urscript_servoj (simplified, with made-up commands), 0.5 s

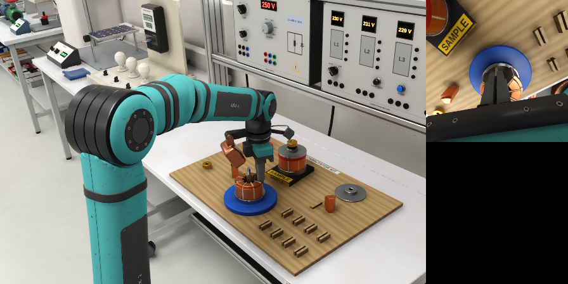R joints -33 4 110 0 66 -134, 574 334 90, 0 1 -100, -23 -97 0, 2. Camera 30 -612 796, 35 81 -47, 90 -44 -9
servoj([-0.5742, 0.0774, 1.9160, 0.0067, 1.1450, -2.3352])
rq_move(250)

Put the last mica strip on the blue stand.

servoj([-0.5749, 0.0847, 1.9343, 0.0069, 1.1191, -2.3347])
rq_move(254)
